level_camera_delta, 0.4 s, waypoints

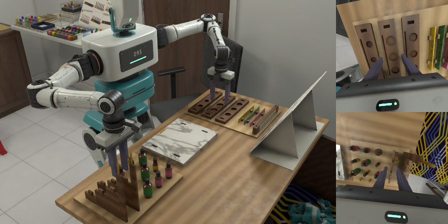R -183 756 917, 0 100 0, -60 0 -80, 34. L 238 870 1595, 0 100 0, 79 0 -61, 69. Base. Camera 922, -2 51 86, 100 3 0

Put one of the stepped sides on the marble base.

R498563501 L500499499500500500500 B500500500
